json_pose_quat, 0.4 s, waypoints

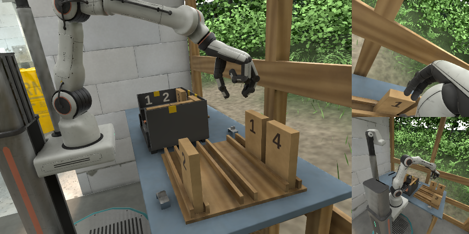R 653 -264 287, 6 -1 -100, 92 -38 6, 43, tips 22 34 176, 34 98 178, 9 99 178, -14 57 94, -31 56 85. Base. Camera 264 -945 475, 22 92 -32, 96 -26 -11
{"arm": {"position": [0.653, -0.264, 0.287], "rotation": [0.020, 0.831, 0.556, 0.020], "gripper": 0.043, "thumb": [0.022, 0.034, 0.176], "index": [0.034, 0.098, 0.178], "middle": [0.009, 0.099, 0.178], "ring": [-0.014, 0.057, 0.094], "little": [-0.031, 0.056, 0.085]}, "base": [0.000, 0.000, 0.000]}

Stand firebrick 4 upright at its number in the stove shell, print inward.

{"arm": {"position": [0.703, -0.415, 0.253], "rotation": [0.052, 0.731, 0.678, 0.053], "gripper": 0.042, "ring": [-0.014, 0.058, 0.093], "little": [-0.030, 0.056, 0.085]}}
